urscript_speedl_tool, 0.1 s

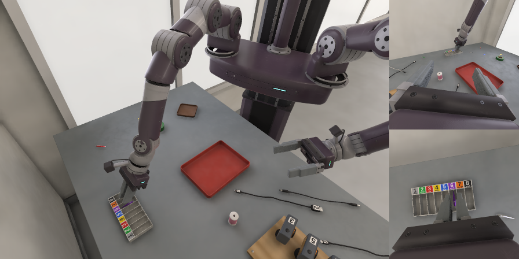R -226 672 383, -39 87 -30, -63 -1 78, 15. L 272 519 418, -97 18 -13, -10 16 98, 94. Base. Camera 1541, 0 69 73, 100 -1 0

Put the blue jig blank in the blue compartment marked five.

speedl(in_tool([0.003, 0.052, -0.096, 0.30, -0.16, -0.51]), a=5) # right
rq_move(214) # right
speedl(in_tool([0.000, 0.000, 0.000, 0.00, 0.00, 0.00]), a=5) # left
rq_move(0) # left
set_base([0.000, 0.000, 0.00])
